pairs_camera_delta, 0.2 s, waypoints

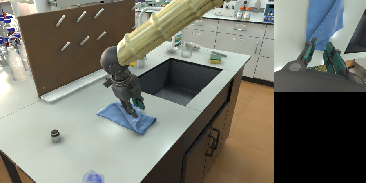R -9 62 813, 25 67 70, 62 -67 41, 31. Camera 1328, -2 -88 -48

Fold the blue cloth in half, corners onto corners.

position x=-4 y=-23 z=+36 rotation rx=-3.0 ry=+4.0 rz=+7.3 grip=+5
